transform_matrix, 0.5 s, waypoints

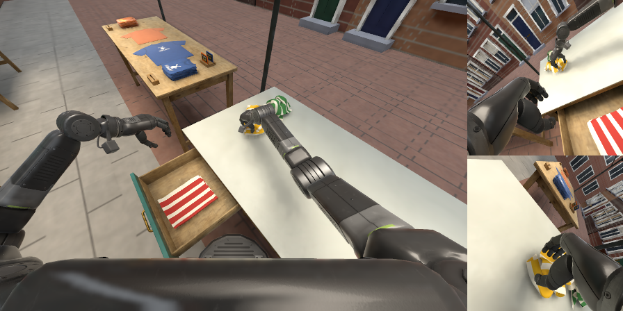R 676 -75 857, 20 -16 -97, 81 58 8, 50, tips 14 14 124, 21 79 126, 4 78 125, -12 78 122, -28 81 110. L 452 270 1013, 19 -18 -96, -69 67 -26, 46, tips 15 -16 124, 21 -77 125, 4 -77 125, -13 -78 122, -28 -80 109. Base. Head 0 54. Camera 67 2 1447, 58 0 -81, 0 -100 0
right matrix: -0.549 0.811 0.203 0.676 0.799 0.580 -0.156 -0.075 -0.245 0.077 -0.967 0.857; gripper: 0.050; thumb: 0.014 0.014 0.124; index: 0.021 0.079 0.126; middle: 0.004 0.078 0.125; ring: -0.012 0.078 0.122; little: -0.028 0.081 0.110
left matrix: -0.699 -0.690 0.189 0.452 -0.715 0.674 -0.185 0.270 0.000 -0.264 -0.965 1.013; gripper: 0.046; thumb: 0.015 -0.016 0.124; index: 0.021 -0.077 0.125; middle: 0.004 -0.077 0.125; ring: -0.013 -0.078 0.122; little: -0.028 -0.080 0.109
base: 0.000 0.000 0.000
head: 0.001 0.942

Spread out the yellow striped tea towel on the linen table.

right matrix: -0.549 0.811 0.203 0.676 0.799 0.580 -0.155 -0.075 -0.244 0.077 -0.967 0.845; gripper: 0.048; thumb: 0.015 0.015 0.124; index: 0.021 0.078 0.126; ring: -0.013 0.079 0.122; little: -0.028 0.081 0.109
left matrix: -0.699 -0.690 0.189 0.452 -0.715 0.674 -0.184 0.270 -0.001 -0.264 -0.965 1.013; thumb: 0.015 -0.017 0.124
head: -0.001 0.941
